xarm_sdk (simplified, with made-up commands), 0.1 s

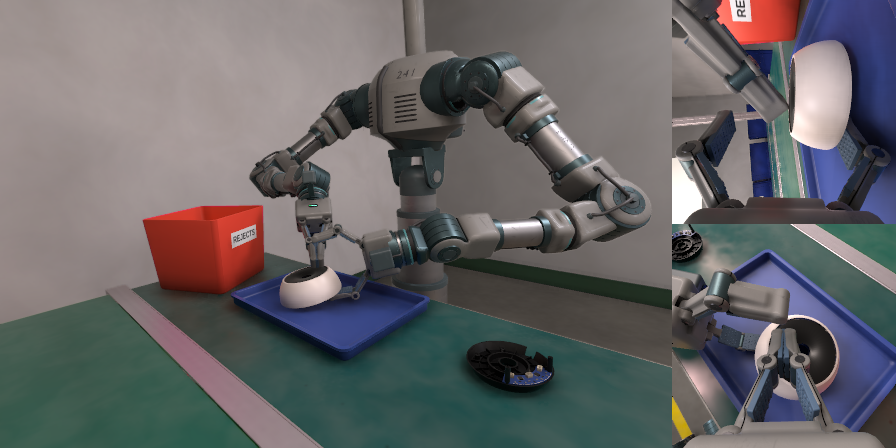R 445 152 80, 42 68 -59, 85 -53 -1, 0. L 451 172 67, 76 -62 -21, -15 14 -98, 96. Camera 768 681 264, -56 -80 -19, -81 58 -6
right.set_servo_cartesian([445.0, 152.0, 80.4, -179.5, -53.6, 57.6])
right.set_gripper_position(0)
left.set_servo_cartesian([450.6, 171.7, 67.1, -101.9, 0.4, -129.2])
left.set_gripper_position(846)

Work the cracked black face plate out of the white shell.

right.set_servo_cartesian([443.6, 150.0, 80.5, -179.5, -53.5, 57.6])
left.set_servo_cartesian([449.9, 171.9, 65.1, -102.1, 0.4, -129.2])
